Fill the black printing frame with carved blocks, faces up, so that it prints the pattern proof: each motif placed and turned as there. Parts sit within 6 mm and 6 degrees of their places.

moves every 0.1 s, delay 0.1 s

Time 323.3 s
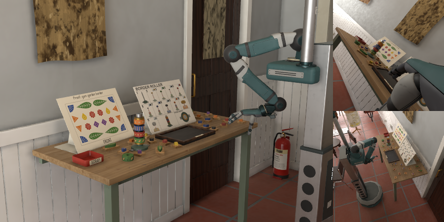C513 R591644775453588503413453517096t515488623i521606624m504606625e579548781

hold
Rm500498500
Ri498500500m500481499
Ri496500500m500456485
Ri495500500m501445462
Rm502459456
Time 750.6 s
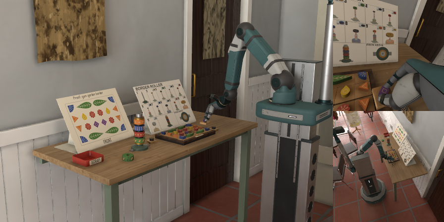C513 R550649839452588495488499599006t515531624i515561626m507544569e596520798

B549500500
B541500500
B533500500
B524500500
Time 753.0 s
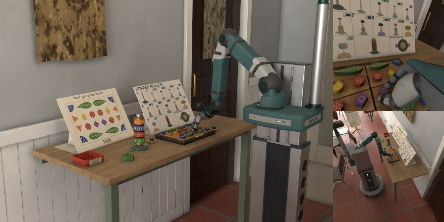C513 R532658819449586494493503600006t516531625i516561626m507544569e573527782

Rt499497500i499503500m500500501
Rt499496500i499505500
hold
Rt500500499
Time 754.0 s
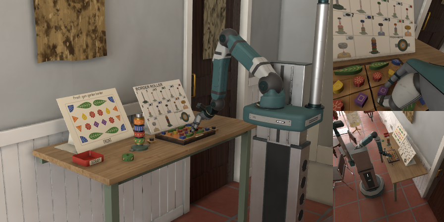C513 R532658819449586494493503600012t515528624i515566626m507544570e573527782

R500487500i500501500m500500501
R500484500i501500500m500500502
R500486500i501499500m499499503
R500490500i500499500m499500502
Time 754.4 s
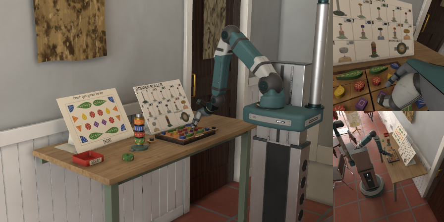C513 R532652819449586494493503600013t515528625i515567626m507544571e575523779

R500495500m500500502
R499498500m500500502
hold
hold
R506494499501497497500t500495500i500504500
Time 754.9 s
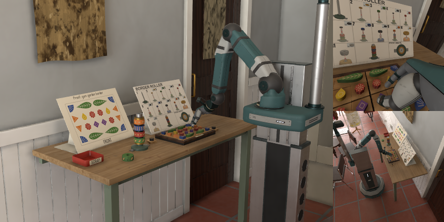C513 R532650819449586494493503600012t515528625i515567626m506543574e577521777

R512487497503494493500t500483500i500516500
R519479495505490489500t500482500i500517500
R525472493507486485500
R529467490508482482500
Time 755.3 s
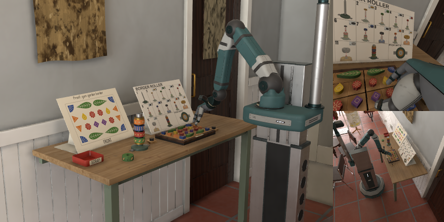C513 R539644817461592494482499598035t515512625i515582626m506543574e585511770

R531465489508481480500
R530466488506481481500
R526470489505483483500
R519478492504486488500
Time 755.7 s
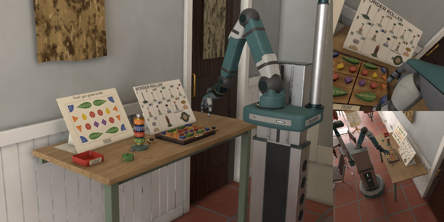C513 R553629812489599498455497589040t515509625i515584626m506543574e599499754

R512486494502491492500
R506493497501495495500
hold
hold
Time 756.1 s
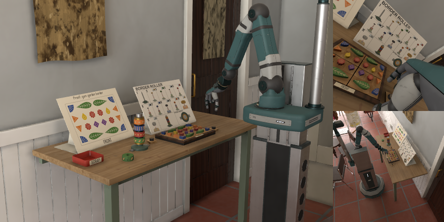C513 R558624810500600501444500583040t515509625i515584626m506543574e603497749

hold
hold
R500499500
hold
hold
